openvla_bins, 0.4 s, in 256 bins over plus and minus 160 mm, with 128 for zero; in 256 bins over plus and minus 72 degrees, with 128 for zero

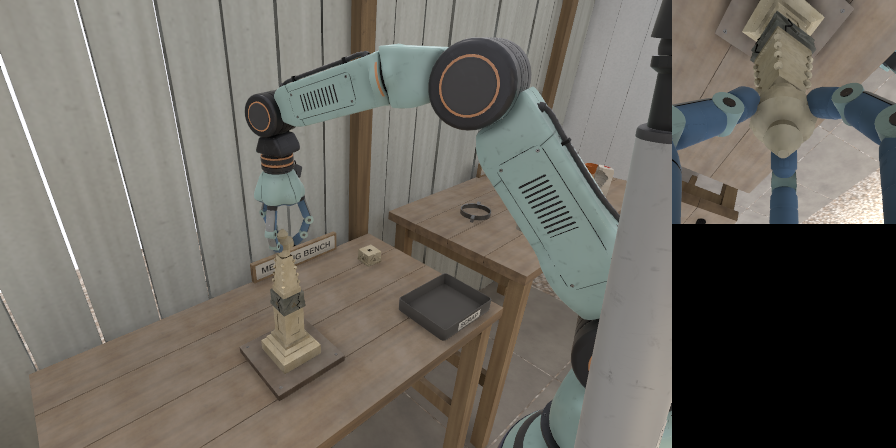R -106 32 802, 1 89 46, 70 32 -64, 33, tips 0 -25 146, 21 12 146, -22 13 146. Base. Camera 720, 0 -89 -46

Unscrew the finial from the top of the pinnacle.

128 127 128 128 139 134 74 128 112 134 148 139 138 109 139 137 128 128 128
